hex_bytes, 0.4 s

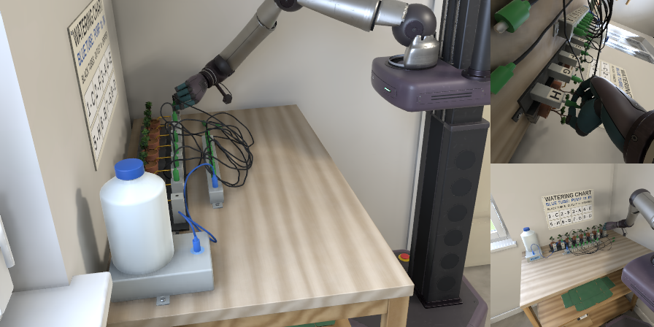R -257 541 1517, -92 35 -17, 17 -4 -99, 1, tips 17 35 106, 19 57 108, 7 45 63, -10 43 56, -22 42 51. Base. Camera 1493, -2 44 90, 100 5 0

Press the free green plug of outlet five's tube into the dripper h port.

8A27A7826A067D58CBFFF80F85B7B381C7AF7A3800800800800800800800800800800803803
